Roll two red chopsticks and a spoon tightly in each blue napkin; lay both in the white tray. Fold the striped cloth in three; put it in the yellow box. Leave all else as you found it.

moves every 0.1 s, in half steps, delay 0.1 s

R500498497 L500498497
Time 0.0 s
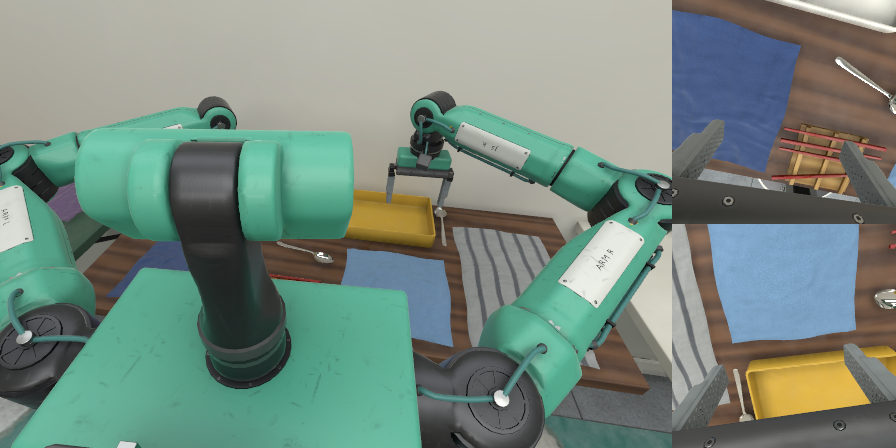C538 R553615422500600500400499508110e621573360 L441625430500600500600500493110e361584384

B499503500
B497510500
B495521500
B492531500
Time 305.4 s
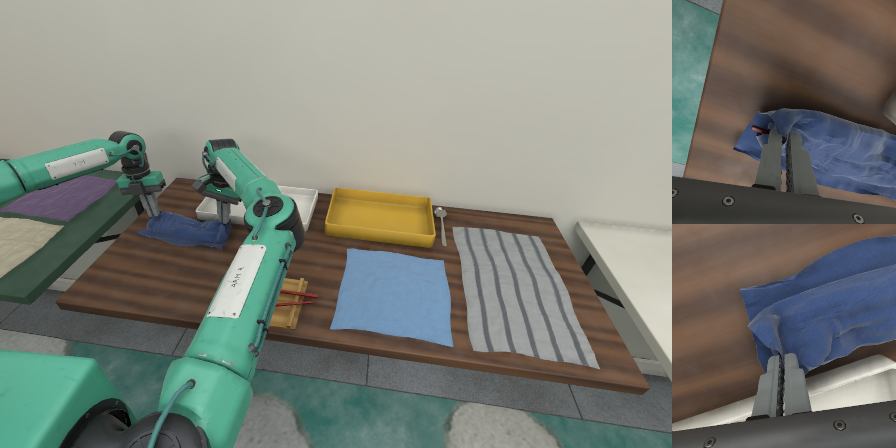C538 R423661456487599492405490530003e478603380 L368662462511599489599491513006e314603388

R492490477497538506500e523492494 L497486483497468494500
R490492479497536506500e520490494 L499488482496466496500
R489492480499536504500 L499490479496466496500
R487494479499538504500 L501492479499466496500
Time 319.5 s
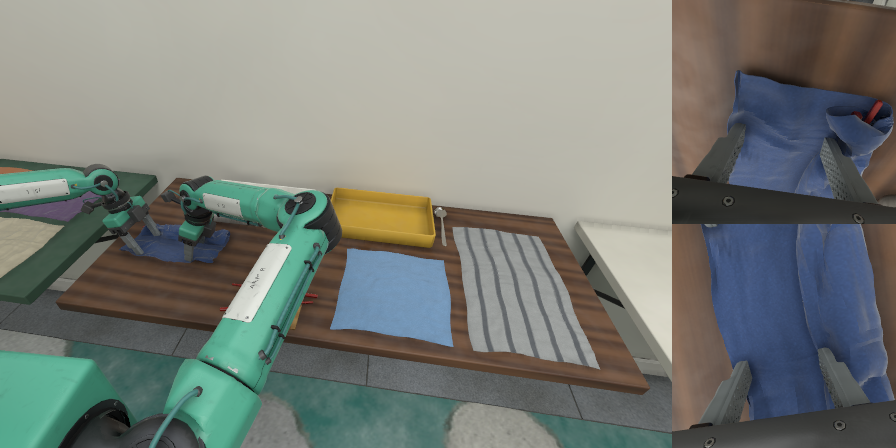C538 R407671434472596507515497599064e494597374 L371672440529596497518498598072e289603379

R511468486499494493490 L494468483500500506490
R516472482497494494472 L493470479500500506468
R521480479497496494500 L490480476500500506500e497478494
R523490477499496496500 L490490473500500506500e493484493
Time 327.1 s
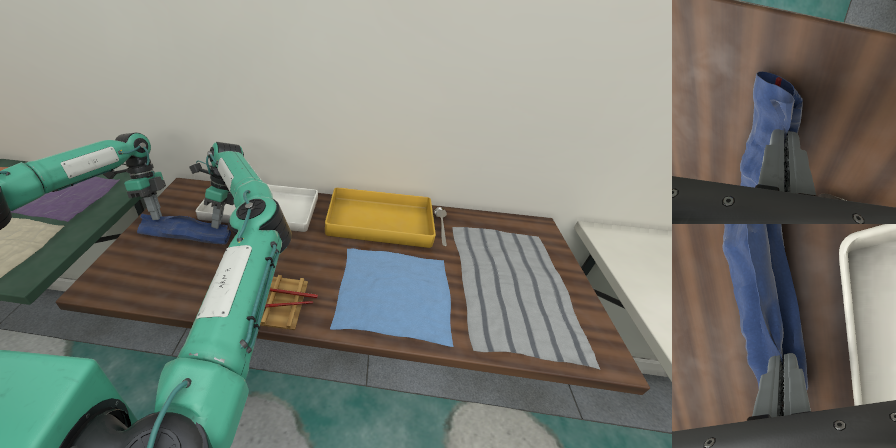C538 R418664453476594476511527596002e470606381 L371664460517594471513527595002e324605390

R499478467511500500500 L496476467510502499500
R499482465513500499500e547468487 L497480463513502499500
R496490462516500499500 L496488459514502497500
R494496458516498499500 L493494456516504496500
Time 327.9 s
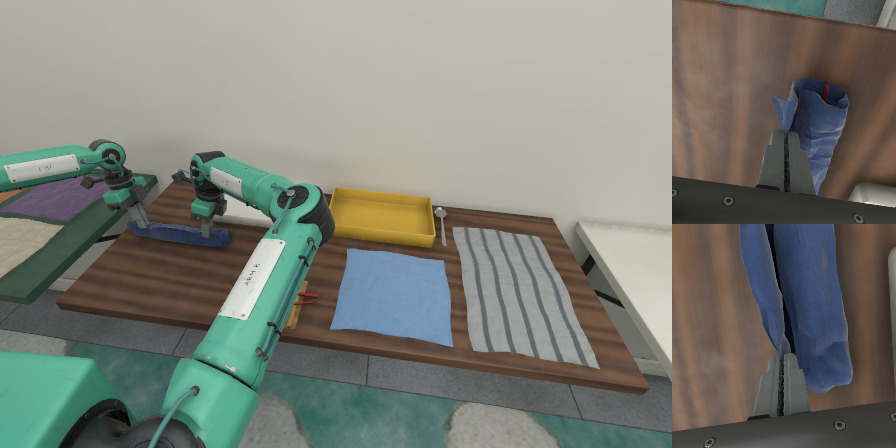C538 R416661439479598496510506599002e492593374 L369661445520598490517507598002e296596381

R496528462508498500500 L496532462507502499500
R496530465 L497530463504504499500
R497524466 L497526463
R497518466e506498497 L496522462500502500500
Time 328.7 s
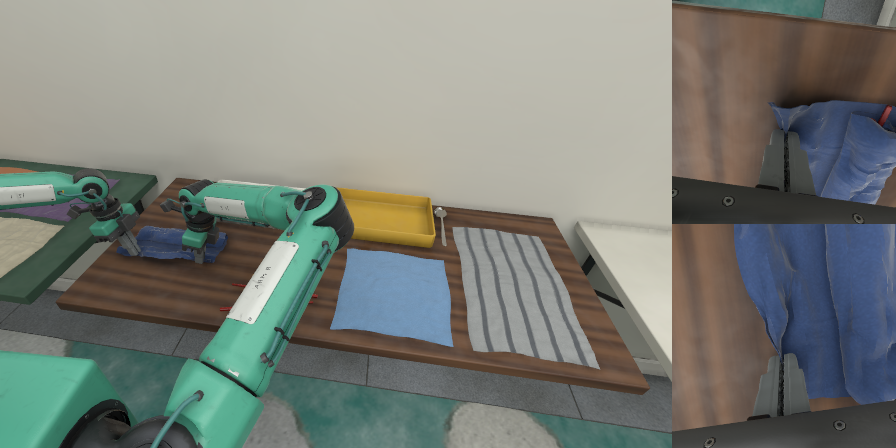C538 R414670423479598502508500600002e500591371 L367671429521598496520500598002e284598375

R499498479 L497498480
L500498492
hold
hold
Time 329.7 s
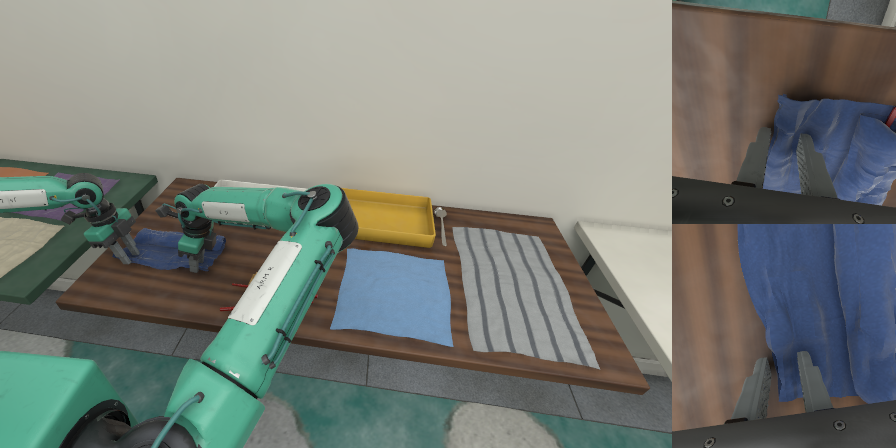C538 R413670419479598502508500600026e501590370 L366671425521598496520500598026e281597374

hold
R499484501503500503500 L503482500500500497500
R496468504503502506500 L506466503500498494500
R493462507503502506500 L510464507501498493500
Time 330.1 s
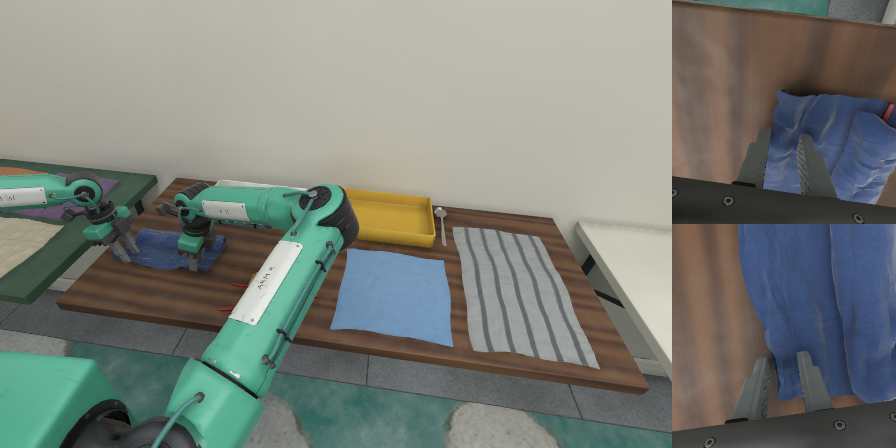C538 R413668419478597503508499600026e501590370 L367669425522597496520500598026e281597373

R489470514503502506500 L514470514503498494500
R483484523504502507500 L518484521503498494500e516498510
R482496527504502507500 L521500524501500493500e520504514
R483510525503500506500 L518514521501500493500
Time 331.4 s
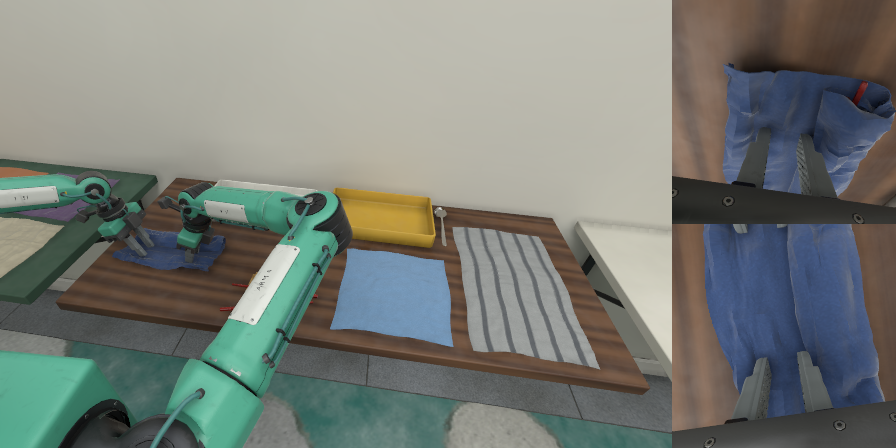C538 R407671429468594509512494599026e499595372 L373672433533594499517495598026e284601376

R500500497500500500505 L500500497500500500506
R501500496499500501509 L500500494499500501512
hold
R501500496499500499505 L500502494499500501505
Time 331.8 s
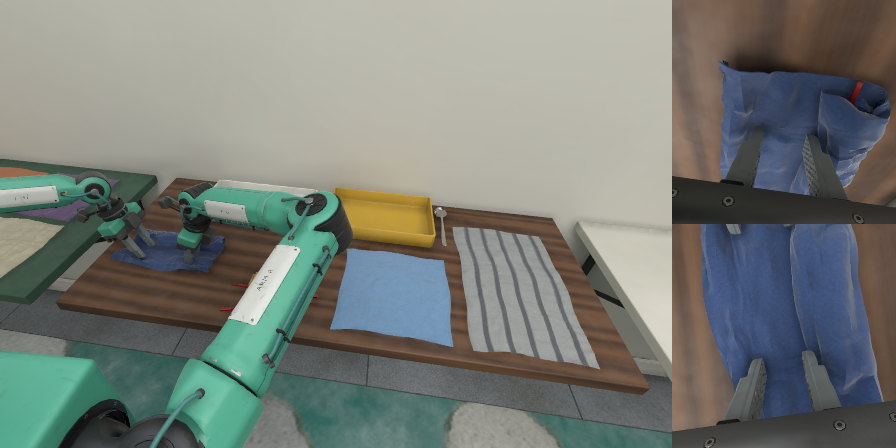C538 R407671428468594509512495599035e499596372 L373672433533594498517496599038e284601376

hold
R499500496500500500505 L500500494500500500506
L499500493
R501500496499500501505 L499502493500500500506
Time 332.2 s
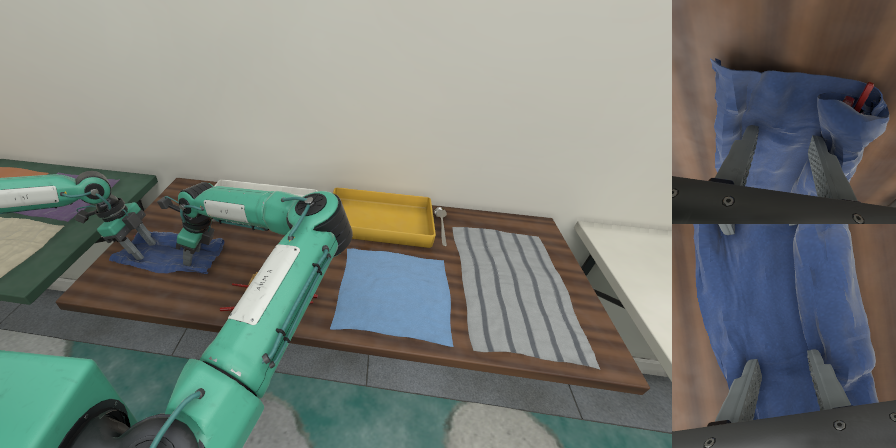C538 R407671428468594508512496599045e499596372 L373672432533594498517496599048e284601376

R500500494 L500502494499500501500
R501500496500500500504 L500502494499500501506
R501500496 L500500494
L499500493
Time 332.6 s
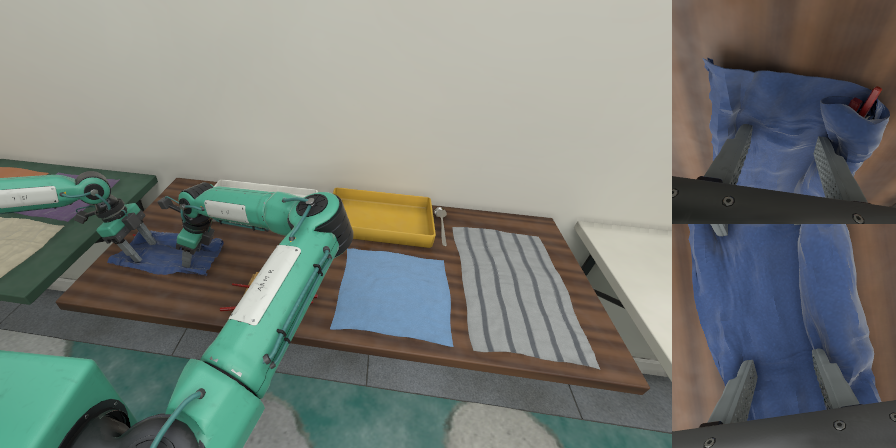C538 R407671427468594507512496599054e499596372 L373672432533595497517497599060e284601376

R500500497 L499500496500500500500
hold
hold
R503486494499498496500 L497488494500502503500
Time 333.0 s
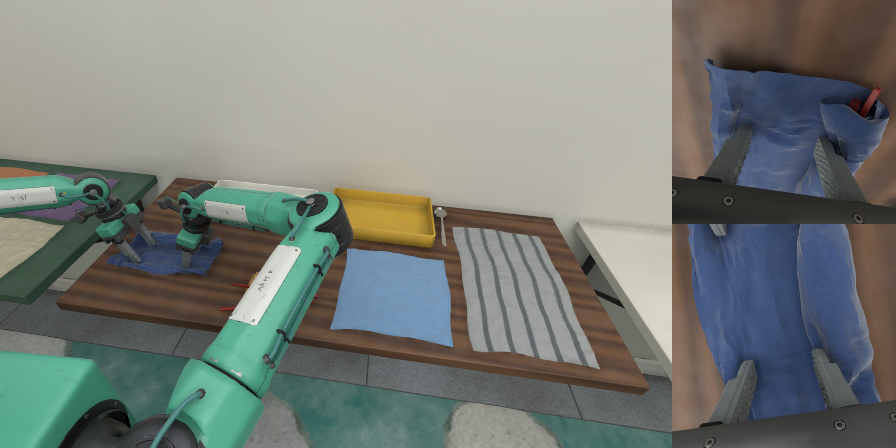C538 R407671427468594507512496599054e499596372 L373672431533594497517497599060e283601376

R506474489497498494490 L494474489500502506490
R509470483497498494475 L492470483501502507468
R511474477499498493500 L489474477501502507500
R514480475500498494500 L484480476500502506500
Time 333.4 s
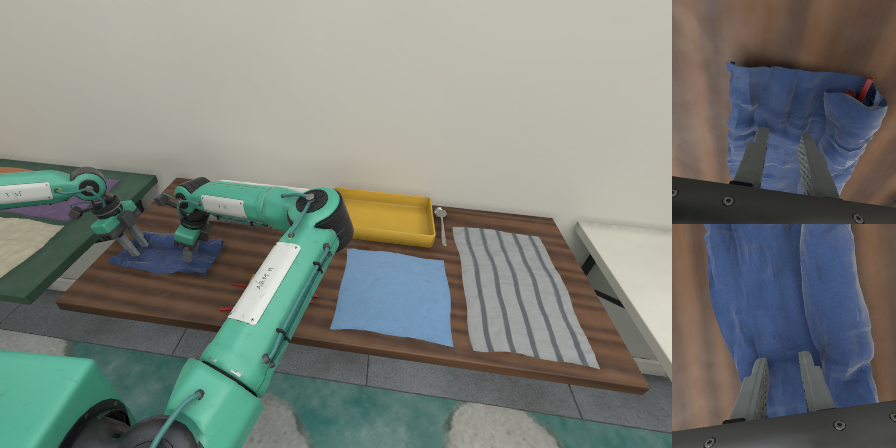C538 R408666424471596505510498599029e499593371 L371667429529596497518498598028e283599375

R516490470497498494500e506480492 L483488475499504507500
R517496469497500494500e504484493 L483494472499504507500
R514500469499498493500 L483500469500502506500e492488492
R514506469499498493500 L484508470501502507500e493492493
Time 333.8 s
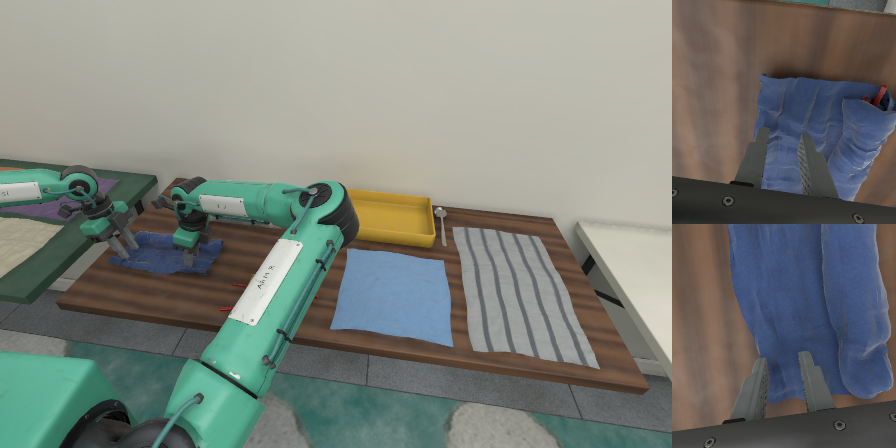C538 R411665418476597503509499600029e501588369 L367665423524597496520499598028e280596372

R510512473499498496500 L489510475500502506500e497498497
R506510483 L494508483499502504500e501502501
R501502493499500499500
hold
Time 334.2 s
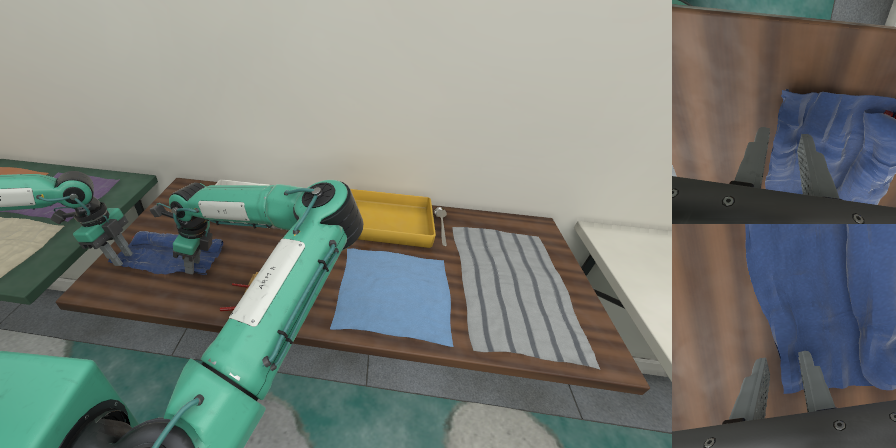C538 R413667414479598502508499600029e503587368 L365667419520598495522500598028e278595371

hold
hold
R503510503500500500496 L499510501500498500497
R506520506 L499522504500496500500
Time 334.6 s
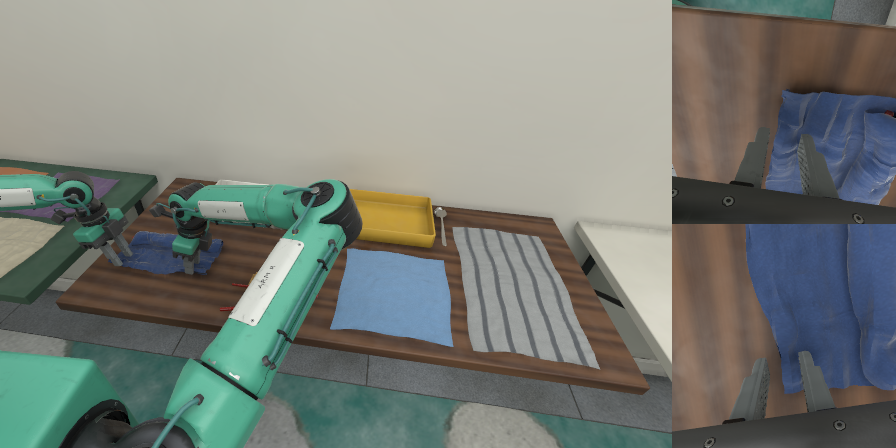C538 R413667414479598502508500600029e502587368 L365667419521598495522500598028e278595371

R504520504 L500522503
R501514501 L500514500
R501508499 L500508497
R501506499 L500504497
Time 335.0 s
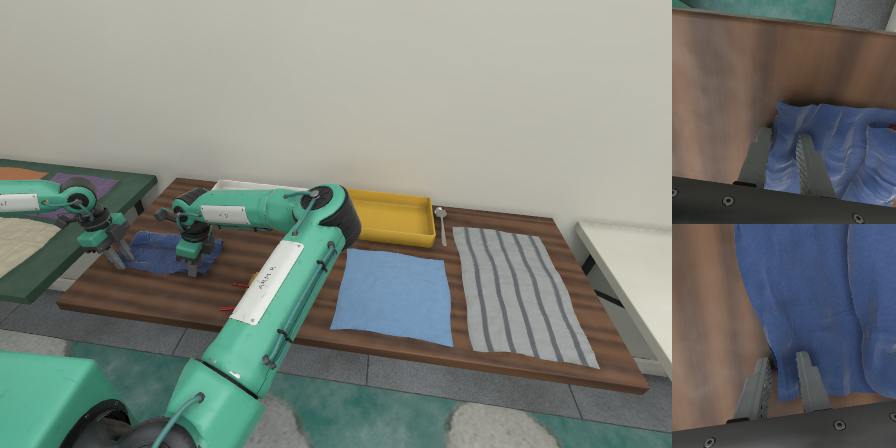C538 R413671415479598502508500600025e502590369 L365672420521598496520500598025e278597371

L500502497
hold
hold
R500502500500500500496 L501502501500500500495
R501502501500500500491 L503502503500500500490
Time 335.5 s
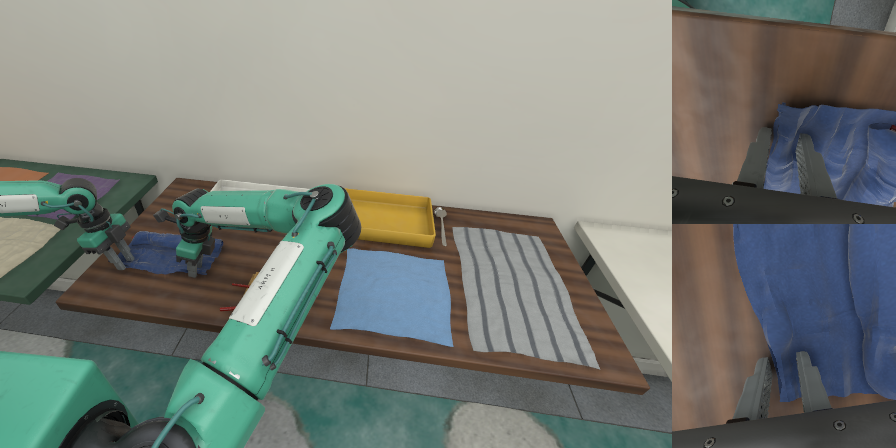C538 R413671415479598502508499600025e502590369 L365672420521598496520500598025e278597371

R503502503 L503502503
R501502504500500500495 L501502504500500500495
R501502504 L501502504
R501502504500500500497 L501502504500500500497
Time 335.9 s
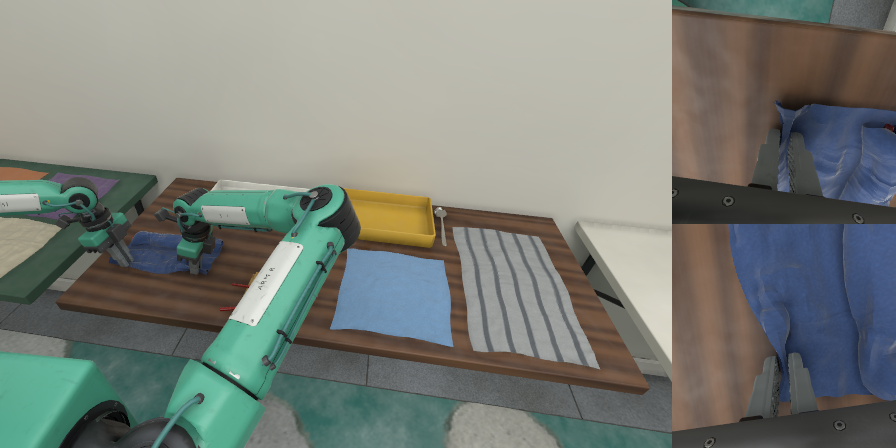C538 R413671416479598502508499600010e502590370 L365672421521598496520500598009e279597372

R501502504 L501502504
R501502504 L501502504499500501504
hold
L501502501500500500500
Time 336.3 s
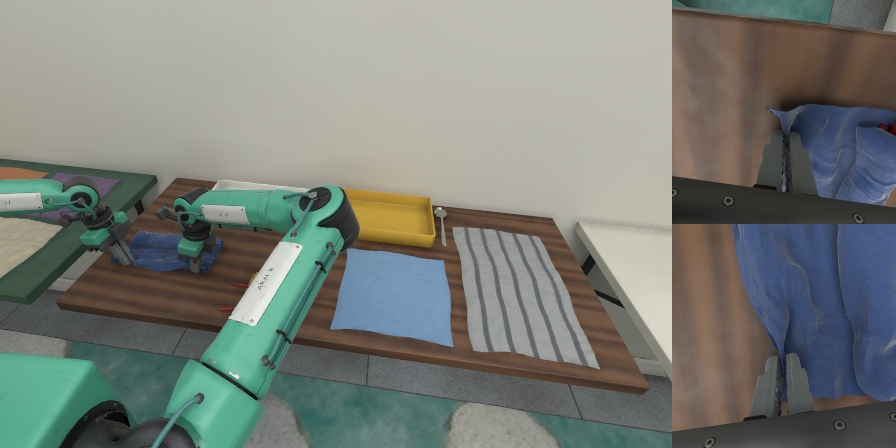C538 R413671417479598502508499600007e501591370 L365672422520598496520500598004e280597372

hold
L501502499500500500495
hold
hold
L500502500
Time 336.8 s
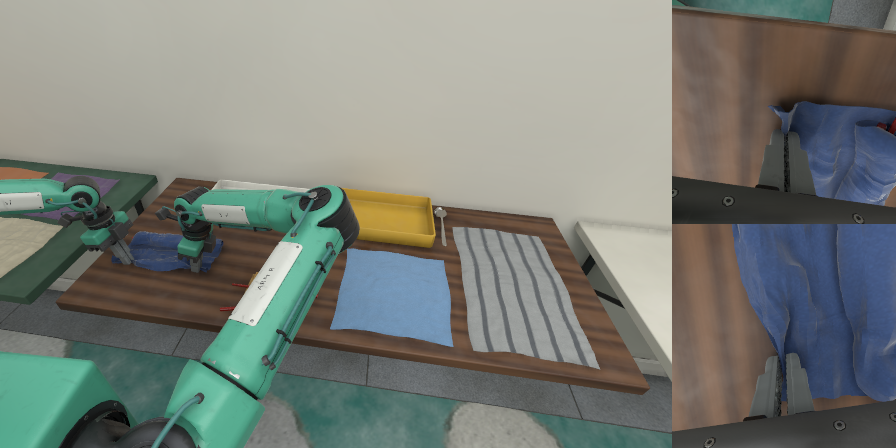C538 R413671417479598502508499600007e501591370 L365672422521598496520500598002e280597373

hold
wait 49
R503490503 L501488501
R503478506 L501474504500498500500
R501470507 L501466507
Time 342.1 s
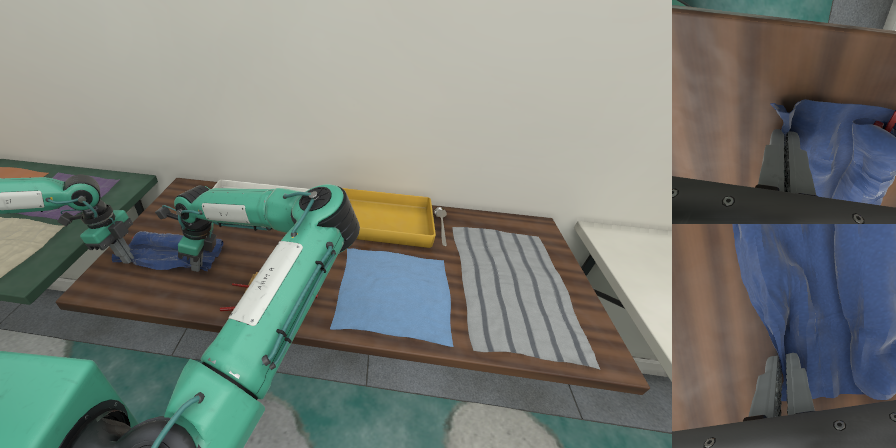C538 R414670418479598502508499600007e501590370 L366671423521598496520500598002e280597373

R501468507 L501464510500498500500
R503470511 L503466514
R503472517497500500500 L503466520499498501500
R501470521494500500500 L503464525496498501500
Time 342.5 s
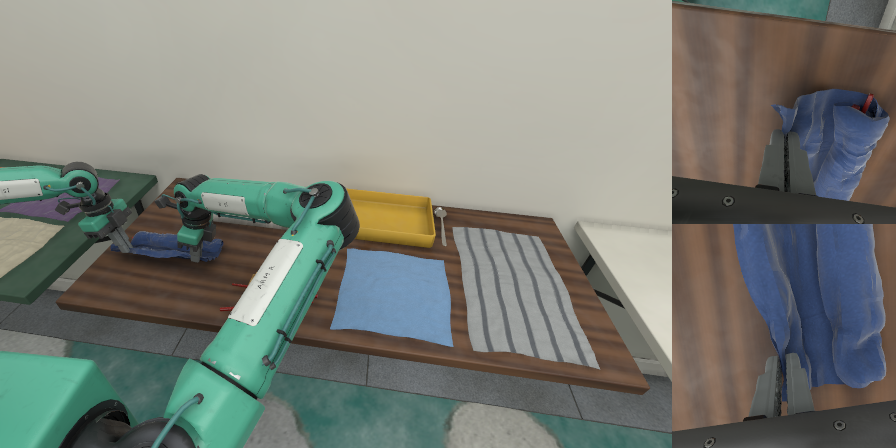C538 R414664421479598502508500600007e501588369 L366663426521598496519501598002e281595373

R501470524490502501500 L504466530490498501500e531490517
R503476528487502501500 L504474533487498501500e544490524
R503484531487502501500 L504482535487498504500e547500527
R503492534484504501500 L504492541487498504500e554508531
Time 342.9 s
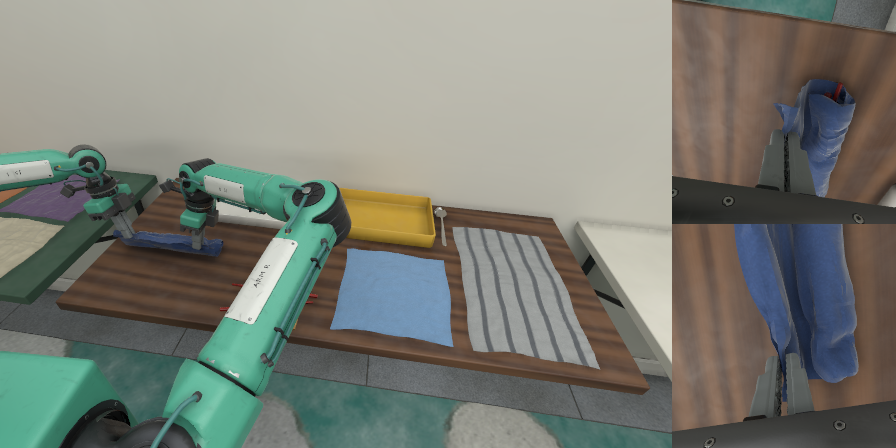C538 R414658427478597494509508599007e498589371 L366657433520597488517509598002e287592376

R503498537484504501500 L506498542486498503500e557514531
R504502538486502503500 L504502544486498503500
R504502535486500503500 L504504541486498503500
R503504531486500500500 L504506535486498503500
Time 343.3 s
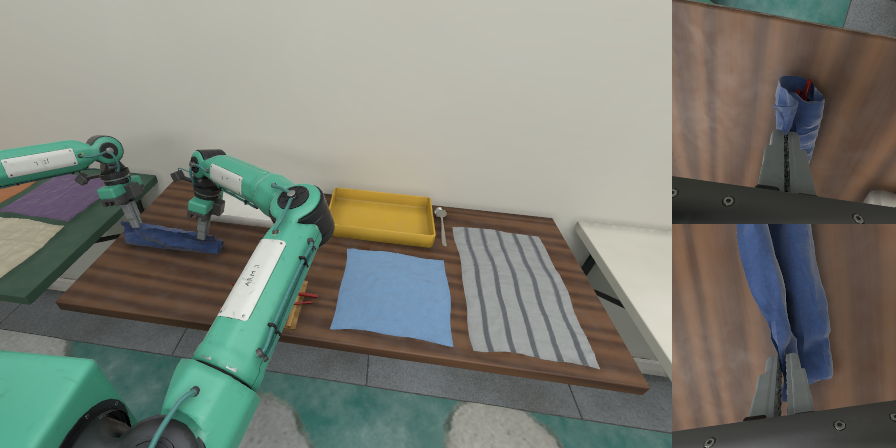C538 R415658436477596483511520597006e491594375 L367657443518596477515520597002e298594382

R503508525486500500500 L503510531486498503500
R503514523487500501495 L503516525486498503500
R503518520487502501500 L504522524487498501500
R503518517487502501500 L504524521489498503500
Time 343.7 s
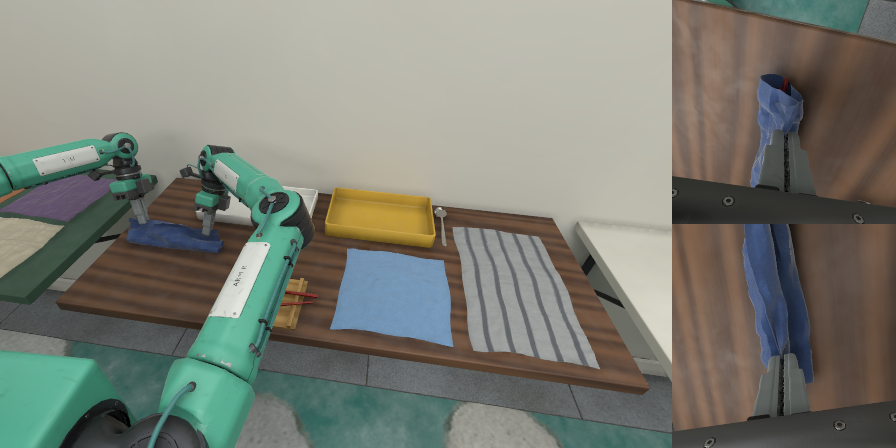C538 R416661442476593472511531594002e481600379 L368660450517593466513532594002e310599387

R501518513490500501500 L501524516492500503500
R500510506 L501514507496500501500
R500502500
hold
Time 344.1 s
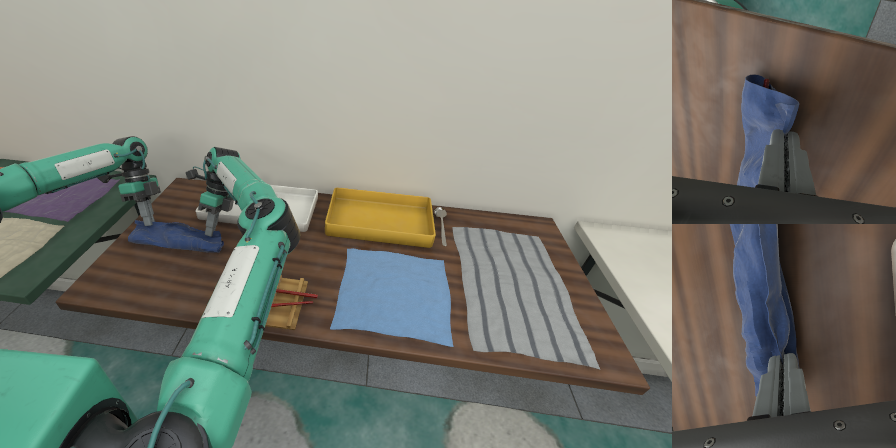C538 R416664445475591467511537592002e474605381 L368665453516591461512537592002e320605390

R501498496500500500500 L500496497500500500500
hold
hold
hold
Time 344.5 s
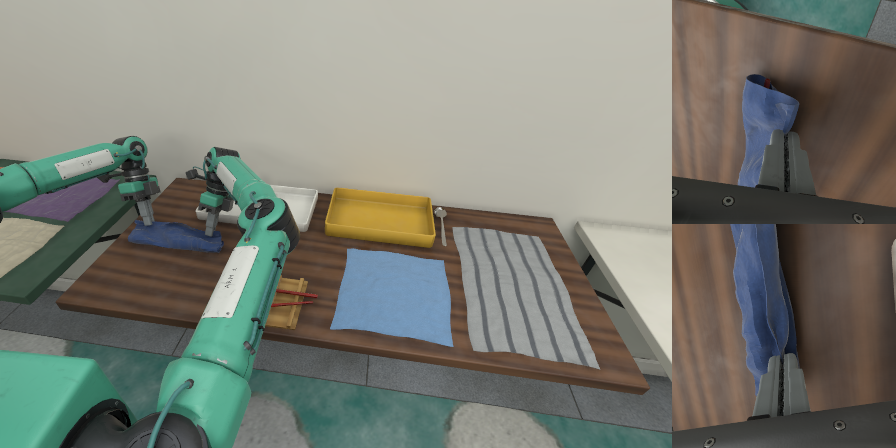C538 R416664445475591467511537592002e474605381 L368665453516591461512537592002e320605390

R501498501503500500500 L500502497503500500500
R503502508504500499500 L500506500
R503504511506500500500 L500508503506500500500
R501508510506500500500 L500510503507500499500
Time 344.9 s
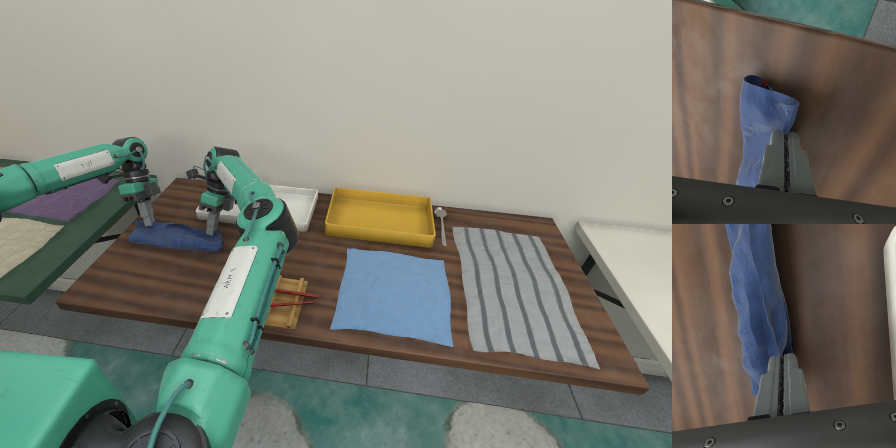C538 R416665446475592469511535593002e473605381 L368666454516591463512536593002e320605390

R501508507507500499500 L501508501507500499500
R499508504507500499510 L501508501506500500510
R501506504 L500506503
R503504506501500501514 L501504504501500499512
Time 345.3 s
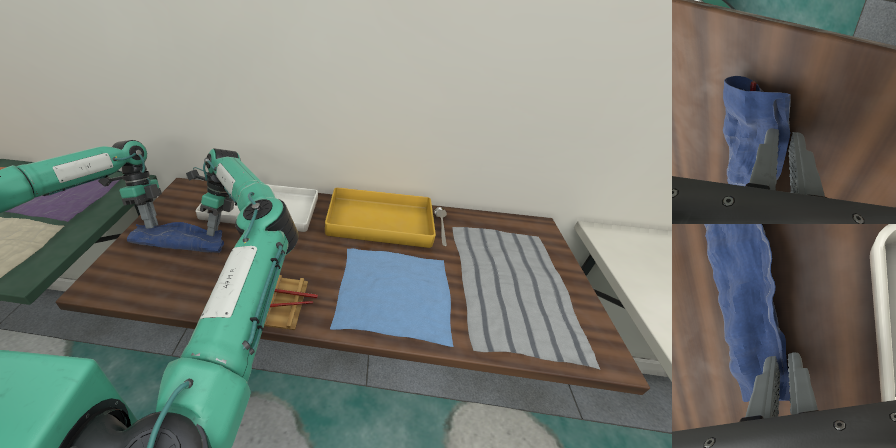C538 R416667448476593473511530595012e473606381 L368668455516593467513531594012e318606389

R503502508500500500500 L503502508
R501502510 L501500510
L501500504
hold
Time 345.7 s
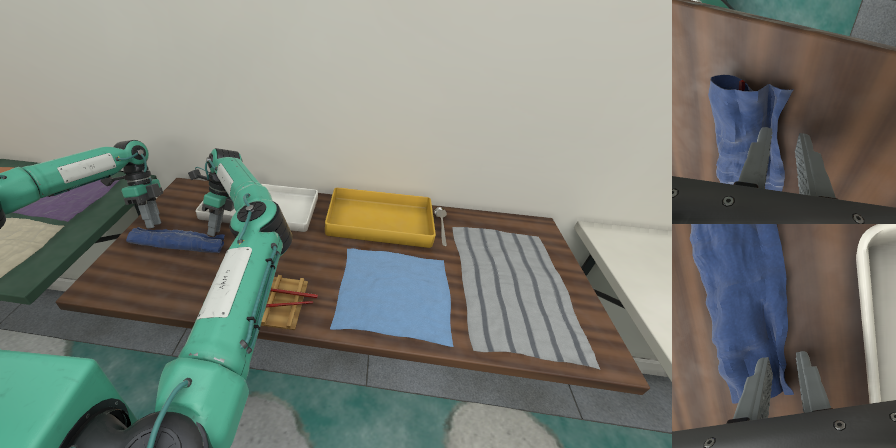C538 R416668451476593473511531595024e470607381 L368669457517593467513531594024e321607390

hold
hold
R501482499508500500500 L501482499507500499500
R500468500514500500500 L501466499514500497500
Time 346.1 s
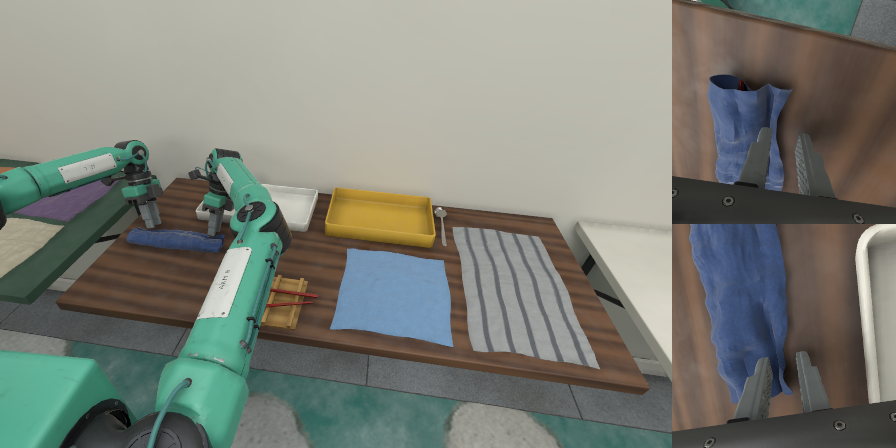C538 R416668451476593473511530595024e470607381 L369669457517593468513530594024e321607390

R500460494517502500500 L503458492517500497500
R497464489517502500540e533464490 L504460487516498496540
R499468484517502500540 L504466484516498496540
R497472480517502500540 L503470480516500496540e459474484
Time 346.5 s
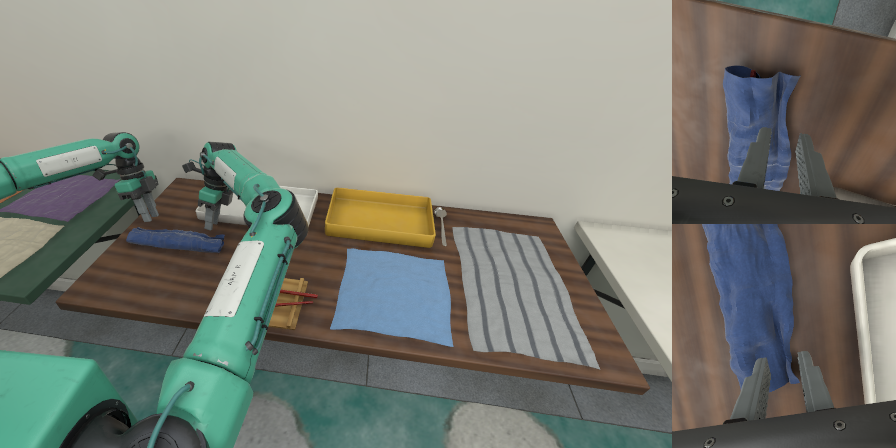C538 R416660450476596486512517598039e478599379 L369661456520596480513518598036e312601388

R497476475516502501521 L504474473516500496523e459470482
R496482470516500501500 L504480467516500496500e458476480
R496492467516500499500 L504488465516500496500e455490480
R496496467516502499500 L501492467514500497500e459494482
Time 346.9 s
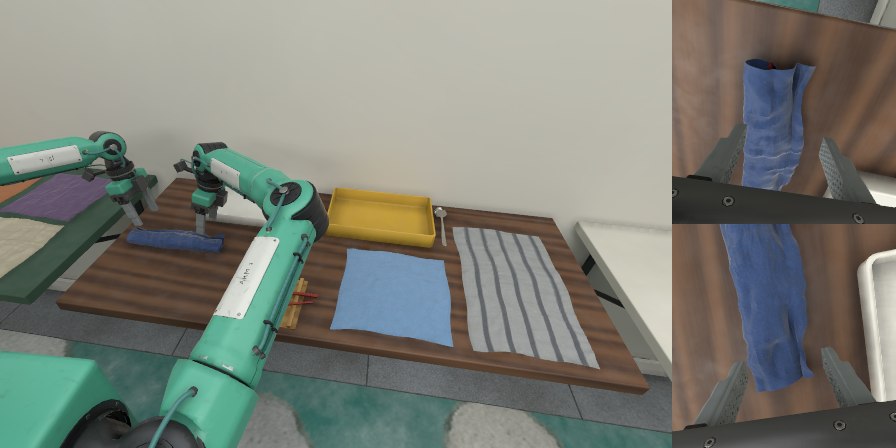C538 R415656444476597498513505599070e488592375 L370656450523597492513505599070e301594383

R497498480 L500496477508500497500e480496491
R500498492 Le496502499
R501500499
L500500500
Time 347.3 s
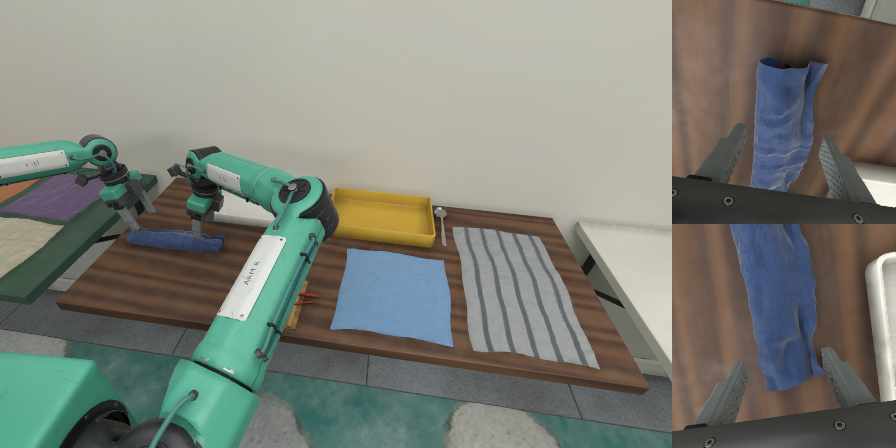C538 R414655441476597504514499599070e492588373 L370655447524597497513500599070e294592380

hold
hold
R504516496501498499510 L499516496500498503510
R508534497500498497500 L496536496
R508542497499498496500 L494546494501498504500
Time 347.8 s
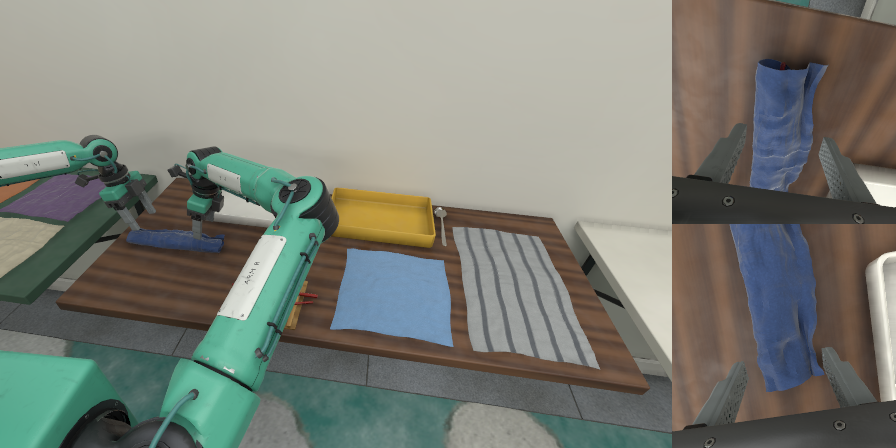C538 R415657441477597504513499599080e493589373 L370657447523597497513500599070e294593380

R507538499 L494544494501498504500
R504536496500498497500 L497538494500498503500
R504534496 L500534497
R500528497 L501528499
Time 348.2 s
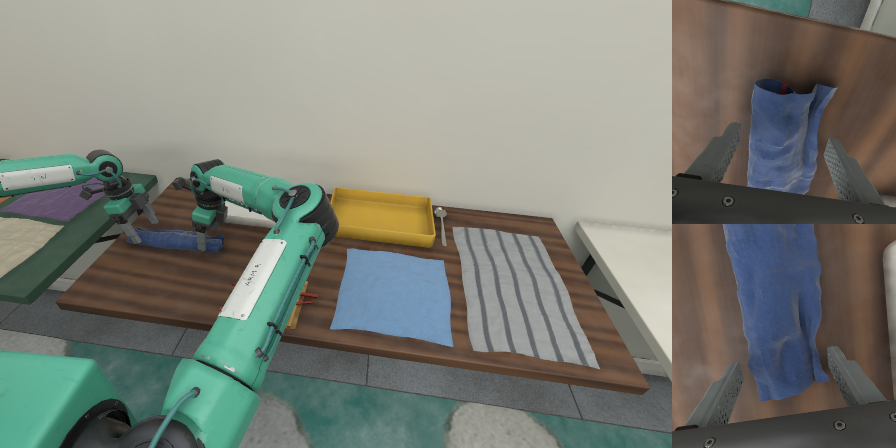C538 R416666441479598503512500599080e492593374 L369667446521598498511500599080e294597381

R500518500 L501518499
R501508499 L500508497
hold
hold
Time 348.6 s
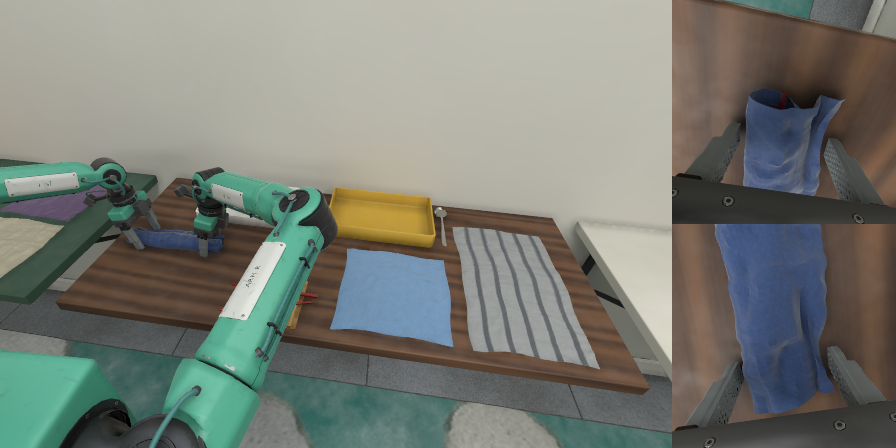C538 R416671441479598503511500599080e492596375 L369672446521598498511500599080e294599381

R500498497500500500497 L501496499500500500497
R500498497500500500496 L501498499500500500496
L500498497500500500497
R501498499501500501497 L500498497
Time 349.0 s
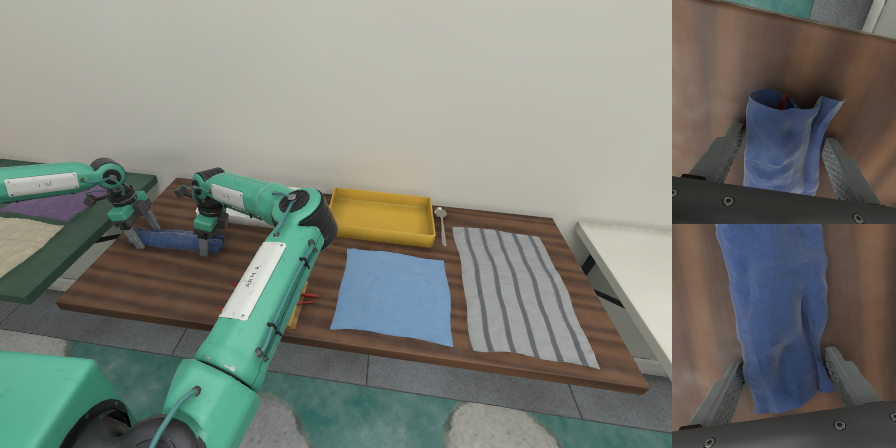C538 R416671441479598503511500599076e492596375 L369672446521598498511500599076e294599381

L500498497500500500497
R500498497500500500497
R500498497 L501498499500500500497
R501498499500500500497
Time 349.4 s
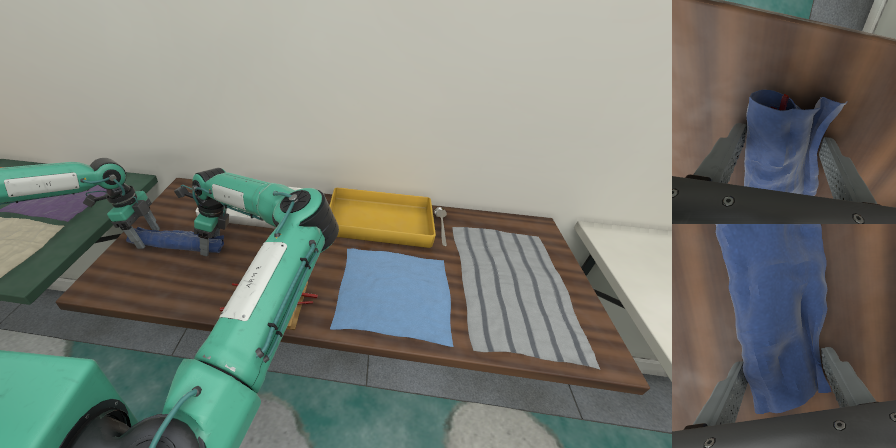C538 R416671441479598503511500599070e492596375 L369672446521598497511500599070e294599381

L501498499500500500497
R501498499500500500497
R500498497 L500498497501500501497
R500498497500500500497
